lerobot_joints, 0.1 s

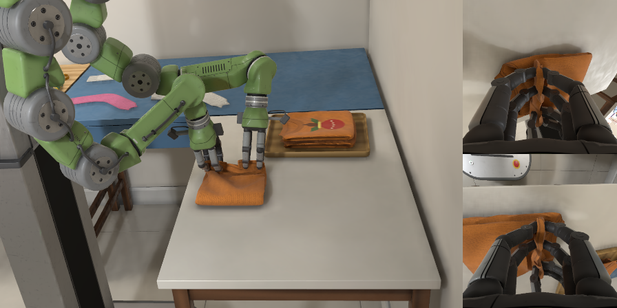R joints -53 -10 24 94 146 114 106, 314 141 825, 10 24 -97, -2 97 24, 2, tips 18 -6 147, 18 12 146, -18 8 147, -18 -11 147. L joints 7 -25 63 57 157 129 -140, 422 142 826, -10 -40 -91, 2 -92 40, 2, tips 18 7 147, 18 -11 146, -18 -9 147, -18 9 148. Torso joints 742. Base. Camera 569 -1146 1562, -14 87 -48, 99 10 -9
{"right_j1.pos": -53.3, "right_j2.pos": -10.2, "right_j3.pos": 24.2, "right_j4.pos": 94.0, "right_j5.pos": 145.7, "right_j6.pos": 114.3, "right_j7.pos": 105.7, "right_grip.pos": 2, "right_thumb_x.pos": 18.0, "right_thumb_y.pos": -6.2, "right_thumb_z.pos": 146.6, "right_index_x.pos": 18.4, "right_index_y.pos": 11.9, "right_index_z.pos": 146.0, "right_middle_x.pos": -18.4, "right_middle_y.pos": 8.3, "right_middle_z.pos": 146.9, "right_ring_x.pos": -18.4, "right_ring_y.pos": -11.1, "right_ring_z.pos": 147.3, "left_j1.pos": 6.9, "left_j2.pos": -24.8, "left_j3.pos": 62.9, "left_j4.pos": 56.9, "left_j5.pos": 156.8, "left_j6.pos": 129.0, "left_j7.pos": -139.5, "left_grip.pos": 1, "left_thumb_x.pos": 18.1, "left_thumb_y.pos": 7.0, "left_thumb_z.pos": 147.0, "left_index_x.pos": 18.4, "left_index_y.pos": -10.9, "left_index_z.pos": 145.6, "left_middle_x.pos": -18.4, "left_middle_y.pos": -8.7, "left_middle_z.pos": 147.4, "left_ring_x.pos": -18.4, "left_ring_y.pos": 8.8, "left_ring_z.pos": 148.0, "t1.pos": 742.0, "forward.pos": 0.0, "left.pos": 0.0, "turn_left.pos": 0.0}

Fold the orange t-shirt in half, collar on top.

{"right_j1.pos": -53.0, "right_j2.pos": -10.4, "right_j3.pos": 24.0, "right_j4.pos": 94.4, "right_j5.pos": 146.5, "right_j6.pos": 113.6, "right_j7.pos": 105.9, "right_grip.pos": 0, "right_thumb_x.pos": 18.0, "right_thumb_y.pos": 16.4, "right_thumb_z.pos": 133.4, "right_index_x.pos": 18.4, "right_index_y.pos": -19.6, "right_index_z.pos": 128.5, "right_middle_x.pos": -18.4, "right_middle_y.pos": -23.4, "right_middle_z.pos": 126.4, "right_ring_x.pos": -18.4, "right_ring_y.pos": 22.9, "right_ring_z.pos": 126.9, "left_j1.pos": 6.8, "left_j2.pos": -24.9, "left_j3.pos": 62.9, "left_j4.pos": 57.0, "left_j5.pos": 156.7, "left_j6.pos": 128.9, "left_j7.pos": -139.4, "left_grip.pos": 0, "left_thumb_x.pos": 18.1, "left_thumb_y.pos": -16.7, "left_thumb_z.pos": 133.1, "left_index_x.pos": 18.4, "left_index_y.pos": 20.7, "left_index_z.pos": 128.0, "left_middle_x.pos": -18.4, "left_middle_y.pos": 25.9, "left_middle_z.pos": 125.7, "left_ring_x.pos": -18.4, "left_ring_y.pos": -26.8, "left_ring_z.pos": 125.5, "t1.pos": 742.0, "forward.pos": 0.2, "left.pos": 0.0, "turn_left.pos": 0.0}
